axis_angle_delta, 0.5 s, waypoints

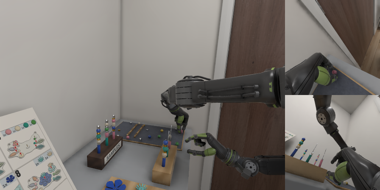R 415 157 59, 69 68 -26, 31 5 95, 15, tips 15 26 125, 15 68 125, 7 43 74, -10 40 66, -22 39 60. L 600 12 24, 0 0 -100, -16 99 0, 3, tips 15 -33 125, 16 -58 126, 6 -44 73, -10 -40 65, -22 -39 59. Base. Camera -19 677 404, 82 -54 -21, -54 -84 3

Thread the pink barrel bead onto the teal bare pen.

right position: 0.0 0.0 0.0; rotation: 0.00 0.04 1.00 0.9; gripper: 1.5; thumb: 0.1 -0.1 0.0; index: 0.0 0.0 0.0; middle: 0.0 0.0 0.1; ring: 0.0 0.0 0.0; little: 0.1 -0.1 0.0
left position: 0.0 0.0 0.6; rotation: 0.99 0.04 0.13 0.2; gripper: 0.0; thumb: 0.1 -0.9 -0.3; index: 0.1 0.8 -0.2; middle: 0.0 0.0 -0.5; ring: 0.0 0.0 -0.5; little: 0.1 0.0 -0.3
base: 0.0 0.0 0.0
